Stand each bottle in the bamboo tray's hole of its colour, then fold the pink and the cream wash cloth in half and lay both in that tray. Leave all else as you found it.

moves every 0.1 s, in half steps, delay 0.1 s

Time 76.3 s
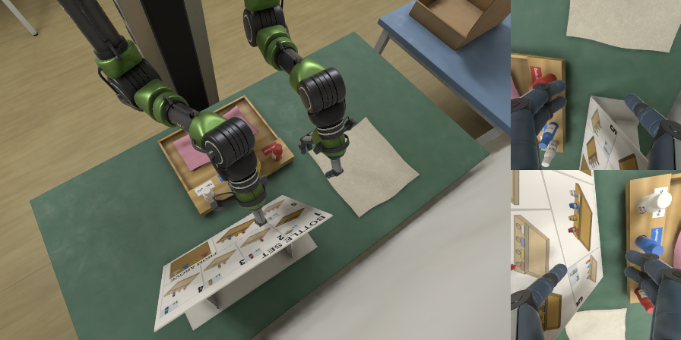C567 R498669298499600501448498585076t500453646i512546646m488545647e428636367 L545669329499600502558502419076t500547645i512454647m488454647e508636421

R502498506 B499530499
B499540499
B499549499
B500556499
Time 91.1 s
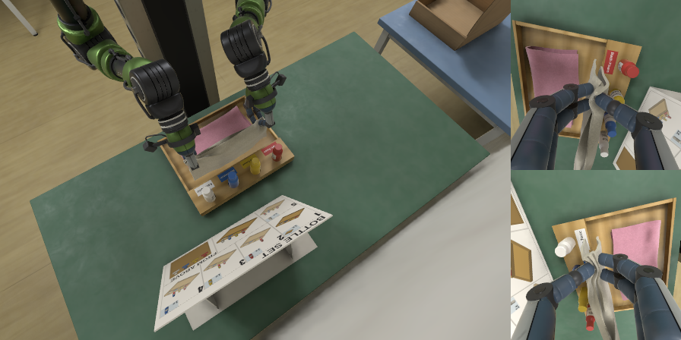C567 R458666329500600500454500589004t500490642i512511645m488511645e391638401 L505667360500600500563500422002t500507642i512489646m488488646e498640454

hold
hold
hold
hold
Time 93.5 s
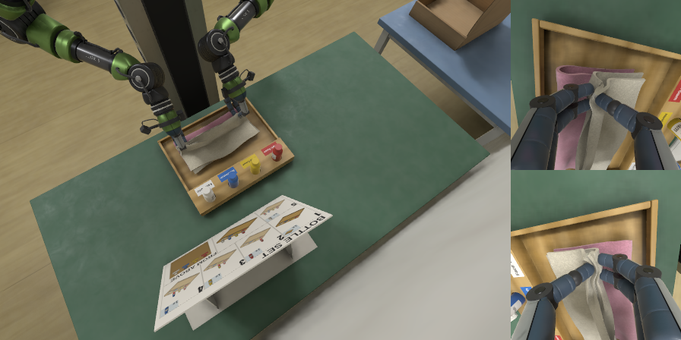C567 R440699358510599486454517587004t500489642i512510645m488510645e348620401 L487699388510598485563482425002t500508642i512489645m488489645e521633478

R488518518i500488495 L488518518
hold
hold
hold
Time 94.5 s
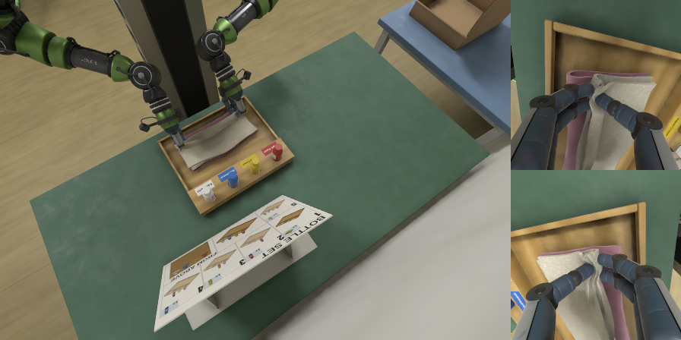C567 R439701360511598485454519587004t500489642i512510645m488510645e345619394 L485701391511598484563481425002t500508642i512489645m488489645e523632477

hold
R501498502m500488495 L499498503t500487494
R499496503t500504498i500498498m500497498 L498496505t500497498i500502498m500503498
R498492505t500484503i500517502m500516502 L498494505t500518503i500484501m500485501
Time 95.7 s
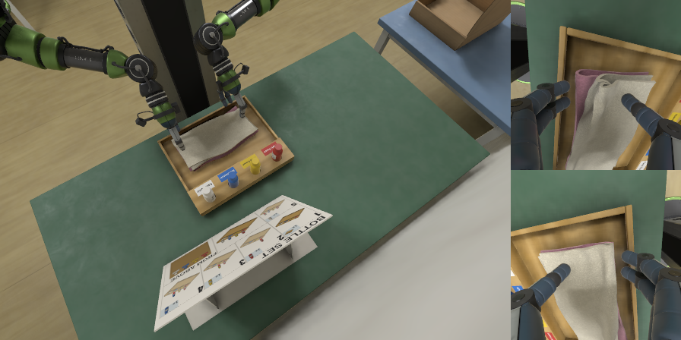C567 R437696362510599486455517588066t500458646i512541647m488541647e342617389 L484696393509599487564484425066t500542646i512459647m488459647e525632477

R495428483524518515500 L523426503523482518500
R483420462524524514500 L551420506521476517500
R471422440517528508500 L577426512514470511500
R460432419509530505500 L599434515507468506500
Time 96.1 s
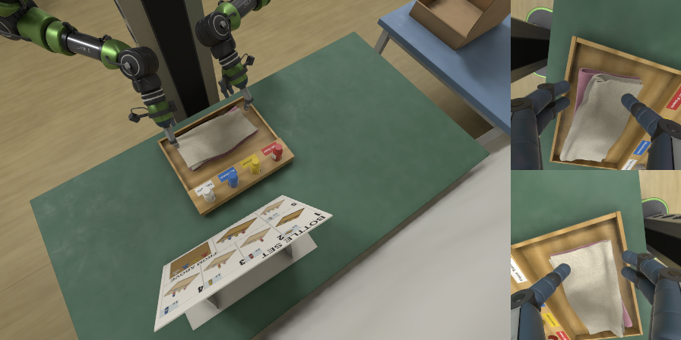C567 R435684358502600498466502594066t500458646i512541647m488541647e352619414 L490683394501600499574499433066t500542646i512459647m488459647e516632483

R452440405503532503500 L613442518503468501500
R447444399501532502500 L619446517502468499500
R446448397500532500500 L619450517501470497500
R452456412498526501500 L602458514501474497500
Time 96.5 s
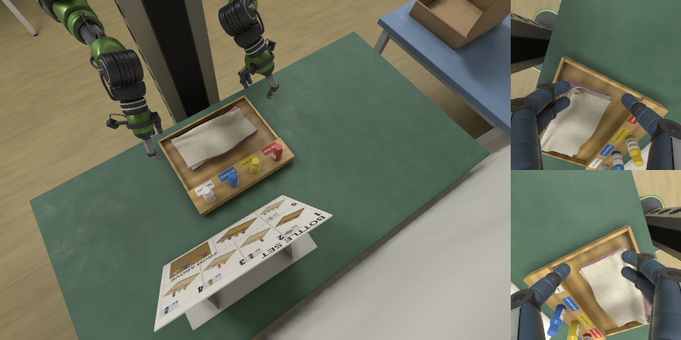C567 R428675344501600500481500598066t500458646i512541647m488541647e370623429 L507675397499600500584501446066t500542646i512459647m488459647e506630490

R463468431498520501500 L579468511499480498500
R477480458499512503500 L549480507499488498500
hold
hold
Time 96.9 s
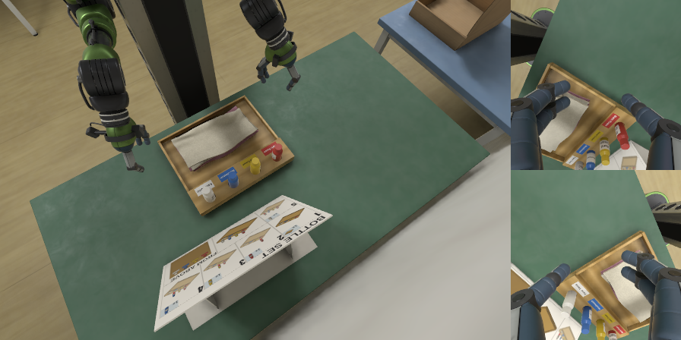C567 R422670333501600500492500600066t500458646i512541647m488541647e387628430 L519670399499600500589501455066t500542646i512459647m488459647e492630490

hold
hold
hold
hold
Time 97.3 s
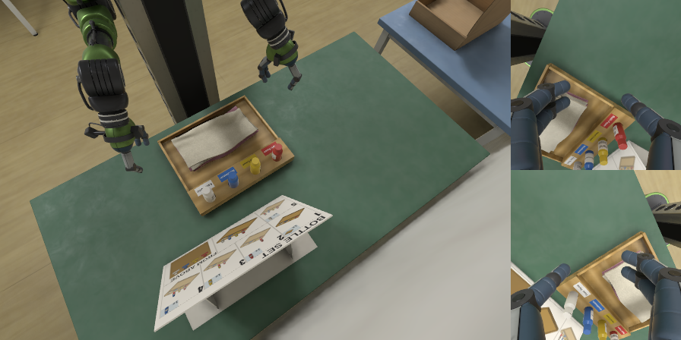C567 R422670333500600499493501600066t500458646i512541647m488541647e387629429 L520670399500600500590500456066t500542646i512459647m488459647e491630490

hold
hold
hold
hold
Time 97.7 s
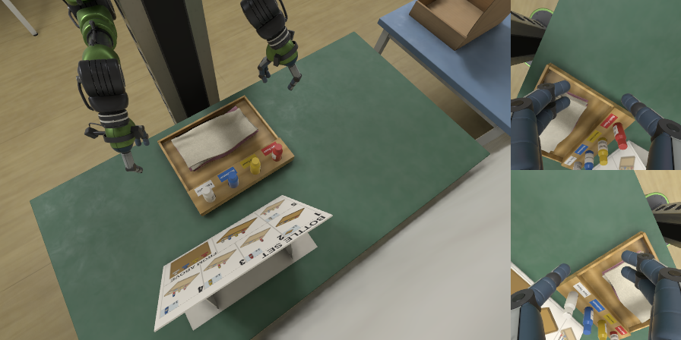C567 R422670333500600499493501600066t500458646i512541647m488541647e387629429 L520670399500600500590500456066t500542646i512459647m488459647e491630490

hold
hold
hold
hold
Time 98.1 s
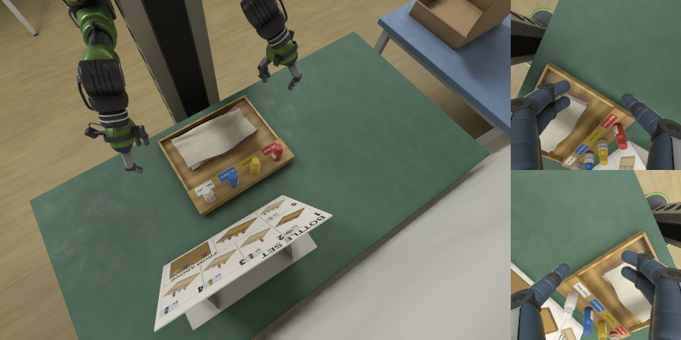C567 R422670333500600499493501600066t500458646i512541647m488541647e387629429 L520670399500600500590500456066t500542646i512459647m488459647e491630490

done
